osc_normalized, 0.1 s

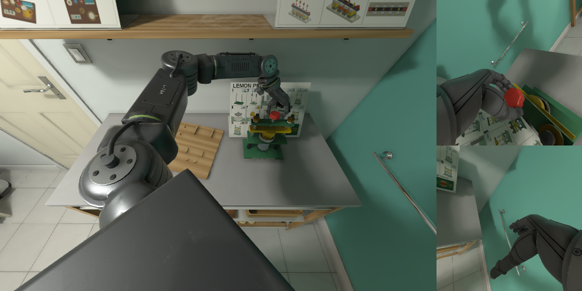R 521 -230 405, 0 0 -100, 100 0 0, 81, tips 13 -10 103, 18 89 104, 3 90 105, -11 90 102, -24 88 86. L 611 255 254, -1 2 -100, -51 86 2, 40, tips 15 -13 105, 21 -65 105, 6 -65 105, -8 -34 51, -18 -33 46. Base. Head 48 52. Camera 105 56 663, 41 46 -79, 74 -67 0

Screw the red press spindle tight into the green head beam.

[-0.001, 0.002, 0.001, 0.000, 0.000, 0.000, -1.00, 0.000, 0.000, 0.000, 0.000, 0.000, 0.000, 0.000, 0.000, 0.000, 0.000, 0.000, 0.000, 0.000, 0.000, 0.000, 0.000, 0.005, 0.004, -0.001, 0.000, 0.284, -0.08, 0.001, 0.015, 0.000, 0.000, 0.000, 0.000, 0.000, 0.000, 0.000, 0.000, 0.000, 0.000, 0.000, 0.000, 0.000, 0.000, 0.000, 0.000, 0.000, 0.000]
